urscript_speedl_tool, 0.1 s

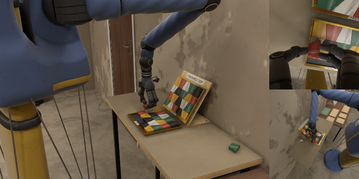R 50 610 1459, 0 100 0, 48 0 -88, 29, tips 0 -27 159, 15 24 160, -15 25 160. Base. Camera 669, -1 33 94, 100 4 0

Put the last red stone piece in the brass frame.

speedl(in_tool([-0.153, 0.075, -0.005, -0.03, -0.01, -1.90]), a=5)
rq_move(230)
set_thumb([0.000, 0.000, 0.000])
set_index([0.000, 0.000, 0.000])
set_middle([0.000, 0.000, 0.000])
set_base([0.000, 0.000, 0.00])
